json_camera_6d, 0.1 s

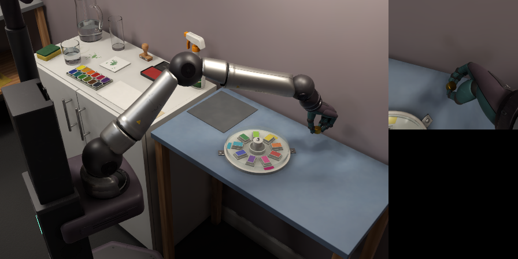R 415 -3 1505, 0 78 62, 90 -28 35, 19, tips 15 30 124, 24 65 125, 6 64 125, -10 41 57, -21 41 52. Base. Camera 1006, 0 -78 -62
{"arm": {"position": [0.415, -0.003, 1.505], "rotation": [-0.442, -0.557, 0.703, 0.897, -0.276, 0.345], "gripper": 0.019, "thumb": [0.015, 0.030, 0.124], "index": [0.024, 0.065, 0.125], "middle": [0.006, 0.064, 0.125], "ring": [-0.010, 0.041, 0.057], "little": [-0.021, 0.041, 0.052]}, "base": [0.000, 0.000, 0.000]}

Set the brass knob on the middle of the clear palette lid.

{"arm": {"position": [0.403, -0.008, 1.491], "rotation": [-0.626, -0.484, 0.612, 0.780, -0.389, 0.490], "gripper": 0.005, "thumb": [0.017, 0.048, 0.118], "index": [0.022, 0.055, 0.122], "middle": [0.006, 0.056, 0.122], "ring": [-0.011, 0.042, 0.056], "little": [-0.021, 0.042, 0.051]}, "base": [0.000, 0.000, 0.000]}
